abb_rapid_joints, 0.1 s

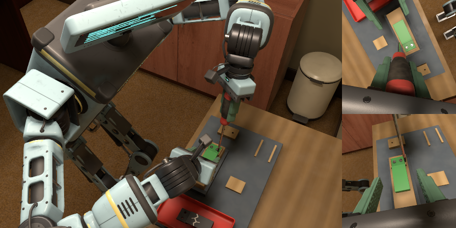R joints 114 57 -73 116 -61 58 -37, 468 -116 986, 2 77 -63, 100 -1 1, 60. L joints 140 16 -79 89 -71 91 -54, 483 -17 1073, 3 -26 -97, -75 63 -19, 29. Torso joints 341. Base. Camera 652 -632 1821, -31 56 -77, 88 48 0
T_ROB_R: MoveAbsJ [114.4,57.1,-73.1,115.5,-61.1,58.4,-37.0], vmax, fine, tool0;
T_ROB_R: g_MoveTo 59.6;
T_ROB_L: MoveAbsJ [139.6,16.1,-78.5,89.2,-70.6,91.1,-53.7], vmax, fine, tool0;
T_ROB_L: g_MoveTo 28.7;
Set_torso [341.1];
Set_base [0.0,0.0,0.0];

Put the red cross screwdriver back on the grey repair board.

T_ROB_R: MoveAbsJ [121.1,56.2,-71.9,111.5,-58.2,66.3,-35.4], vmax, fine, tool0;
T_ROB_L: MoveAbsJ [133.3,23.0,-73.0,94.4,-71.6,83.8,-77.4], vmax, fine, tool0;
T_ROB_L: g_MoveTo 0.0;
Set_torso [340.1];
Set_base [0.0,0.2,0.0];
